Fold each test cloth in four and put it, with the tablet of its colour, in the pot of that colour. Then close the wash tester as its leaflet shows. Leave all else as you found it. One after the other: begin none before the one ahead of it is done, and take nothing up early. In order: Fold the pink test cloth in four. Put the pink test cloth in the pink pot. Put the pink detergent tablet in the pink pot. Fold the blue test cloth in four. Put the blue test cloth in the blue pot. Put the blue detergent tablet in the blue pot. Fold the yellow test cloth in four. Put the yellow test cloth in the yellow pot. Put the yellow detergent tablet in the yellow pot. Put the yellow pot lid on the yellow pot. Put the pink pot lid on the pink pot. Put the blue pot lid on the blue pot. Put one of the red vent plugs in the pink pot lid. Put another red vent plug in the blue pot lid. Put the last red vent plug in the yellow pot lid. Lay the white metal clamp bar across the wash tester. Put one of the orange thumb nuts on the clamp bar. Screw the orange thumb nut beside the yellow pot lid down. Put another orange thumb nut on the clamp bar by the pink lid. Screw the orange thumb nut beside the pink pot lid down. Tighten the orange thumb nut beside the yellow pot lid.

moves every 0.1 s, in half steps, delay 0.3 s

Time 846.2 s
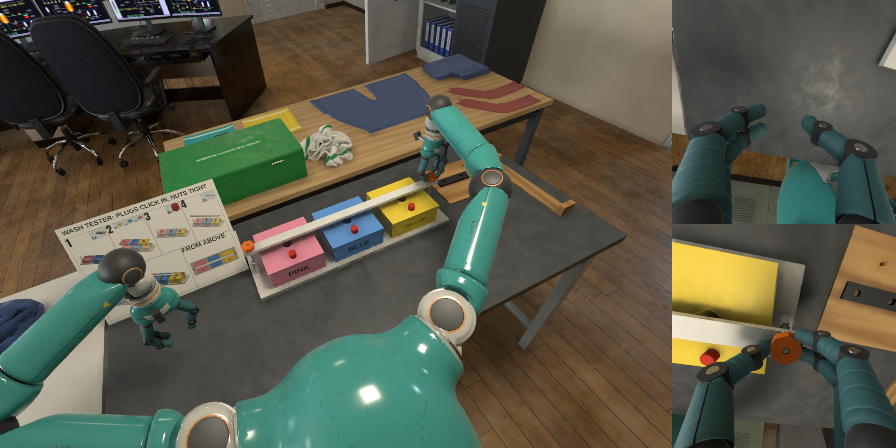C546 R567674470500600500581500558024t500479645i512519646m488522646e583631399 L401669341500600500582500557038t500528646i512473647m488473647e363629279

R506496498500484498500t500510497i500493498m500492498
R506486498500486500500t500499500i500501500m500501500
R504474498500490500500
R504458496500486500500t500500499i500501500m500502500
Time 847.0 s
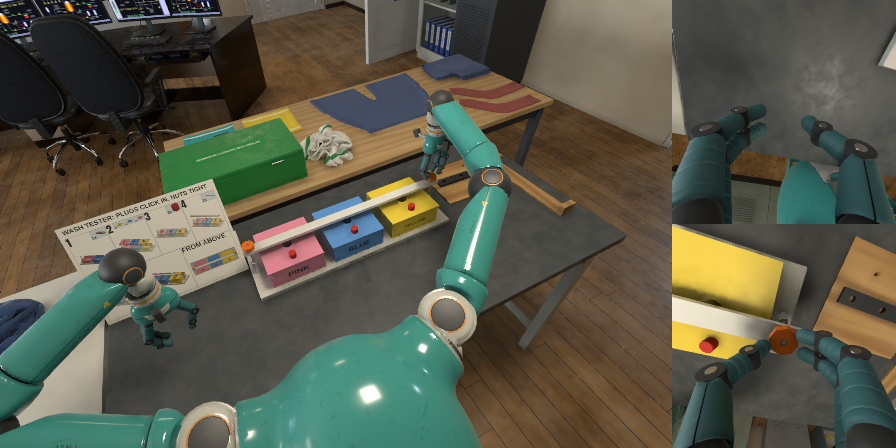C546 R568668469500600500571500571028t500477645i512521646m488523646e582629399 L401669341500600500582500557038t500528646i512473647m488473647e363629279

R497494446498468500500t500496500i500504500m500504500
R497496442500466500500t500490500i500510500m500510500
R497498440500466502500t500496500i500505500m500504500
R495500442498466502500t500488500i500512500m500512500
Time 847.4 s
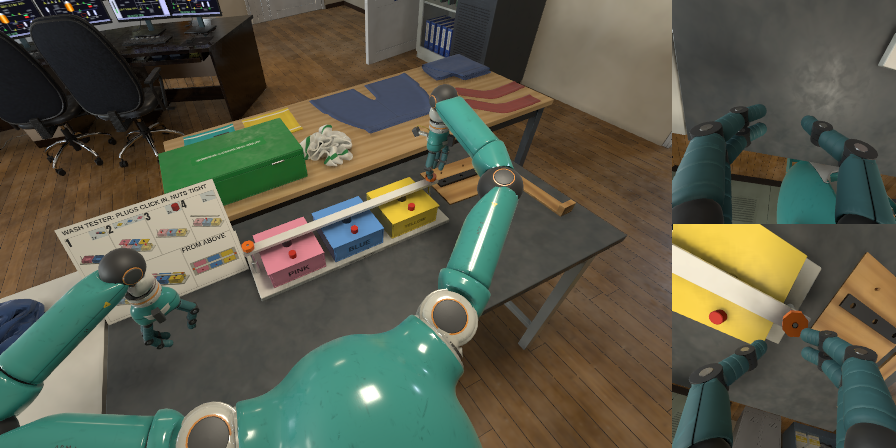C546 R568664462500600500552500585045t500468645i512530647m488531646e591628393 L401669341500600500582500557038t500528646i512473647m488473647e363629279

R493500446498466500500t500496500i500504500m500504500
R490500447498468500500t500490500i500510500m500510500
R490500447498468502500t500496500i500504500m500503500
R488502447498466502500t500489500i500511500m500511500
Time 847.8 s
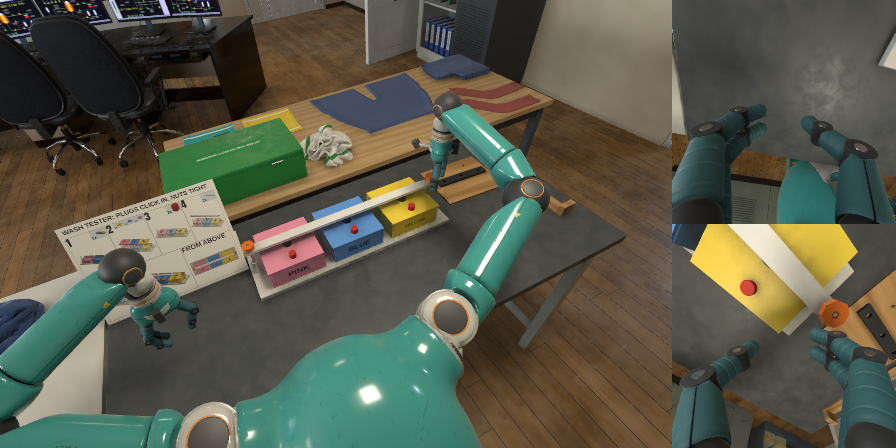C546 R567664449500600501528499596063t500460645i512539647m488540647e600630385 L401669341500600500582500557038t500528646i512473647m488473647e363629279

R486502447498466500500t500497500i500504500m500503500
R485502445498466500500t500490500i500510500m500510500
R482504447498468502500t500497500i500503500m500503500
R484506451498472502500t500492500i500508500m500508500
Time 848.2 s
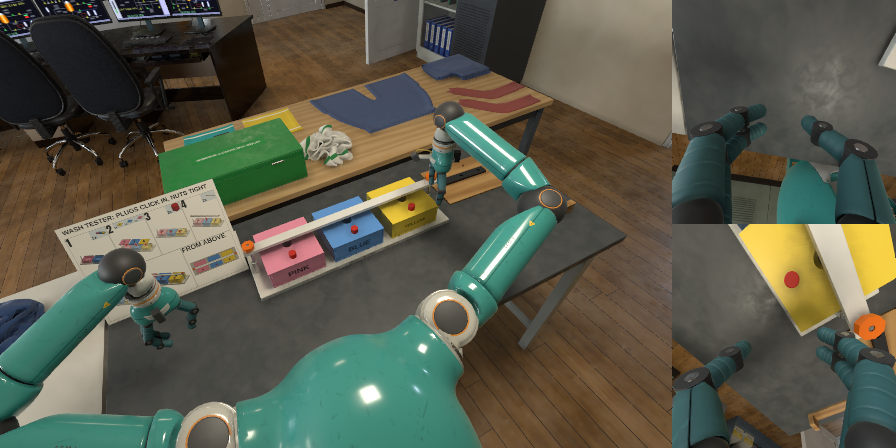C546 R565664437500600501503499600080t500451645i512547647m488548647e606632379 L401669341500600500582500557038t500528646i512473647m488473647e363629279

R486506457500474500500t500498500i500502500m500502500
R489504469500482500500t500495500i500505500m500505500
R493502482498490500500
hold
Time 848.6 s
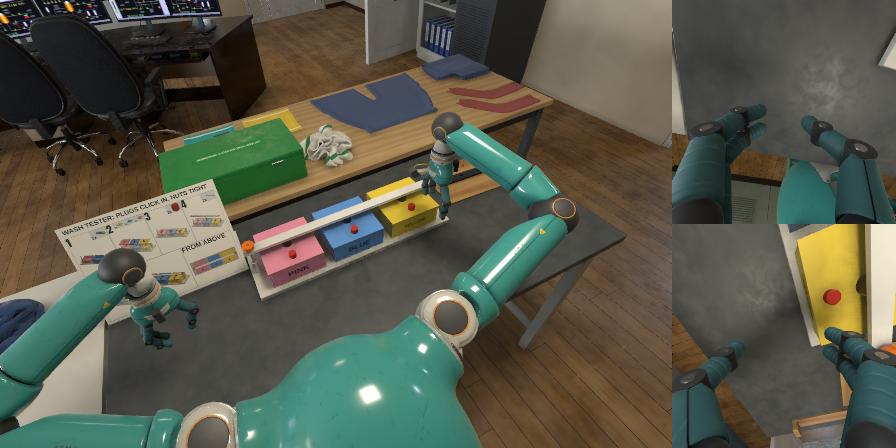C546 R562665426500600500480500598093t500444645i512554647m488554647e610634375 L401669341500600500582500557038t500528646i512473647m488473647e363629279

hold
R500500500500500502500
hold
hold
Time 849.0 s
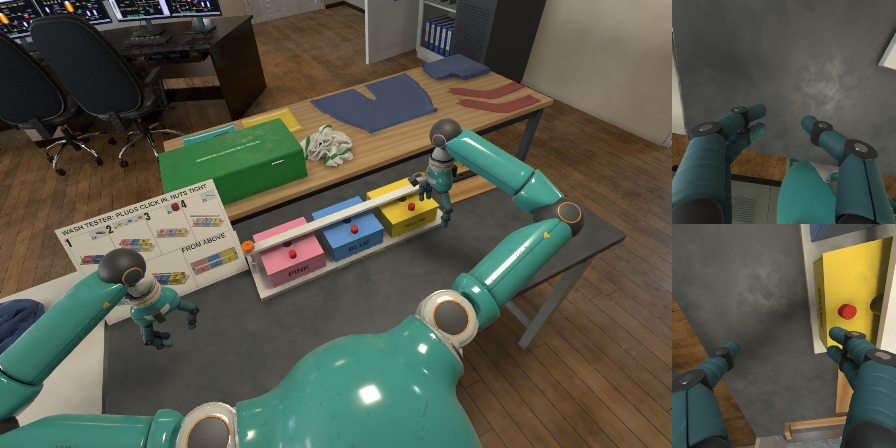C546 R560666423501600500473500596099t500441645i512557647m488558647e610634374 L401669341500600500582500557038t500528646i512473647m488473647e363629279

hold
hold
hold
hold
